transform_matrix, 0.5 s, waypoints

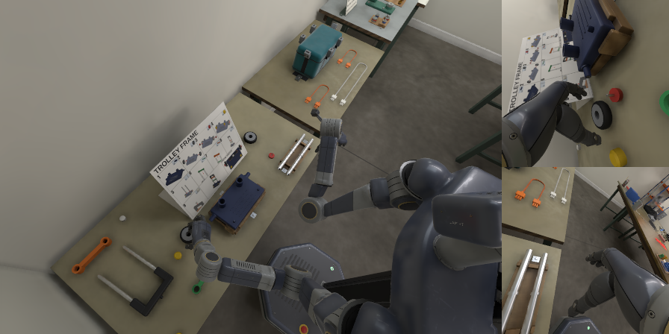R 344 -427 166, 4 2 -100, -38 -92 -3, 96, tips 15 -12 123, 21 106 124, 4 106 125, -13 107 122, -28 104 102. L 587 203 59, 57 21 -79, -34 94 0, 88, tips 15 5 124, 23 -98 126, 6 -98 125, -10 -40 66, -21 -39 59. Base. Camera 348 323 1016, 21 -46 -87, -82 -56 10
right matrix: 0.923 -0.382 0.040 0.344 -0.383 -0.923 0.020 -0.427 0.030 -0.034 -0.999 0.166; gripper: 0.096; thumb: 0.015 -0.012 0.123; index: 0.021 0.106 0.124; middle: 0.004 0.106 0.125; ring: -0.013 0.107 0.122; little: -0.028 0.104 0.102
left matrix: -0.747 -0.339 0.572 0.587 -0.269 0.941 0.207 0.203 -0.608 0.001 -0.794 0.059; gripper: 0.088; thumb: 0.015 0.005 0.124; index: 0.023 -0.098 0.126; middle: 0.006 -0.098 0.125; ring: -0.010 -0.040 0.066; little: -0.021 -0.039 0.059
base: 0.000 0.000 0.000

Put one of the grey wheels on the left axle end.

right matrix: 0.923 -0.382 0.041 0.344 -0.383 -0.923 0.020 -0.427 0.030 -0.034 -0.999 0.166
left matrix: -0.747 -0.340 0.571 0.606 -0.270 0.941 0.206 0.210 -0.607 0.000 -0.794 0.018; gripper: 0.087
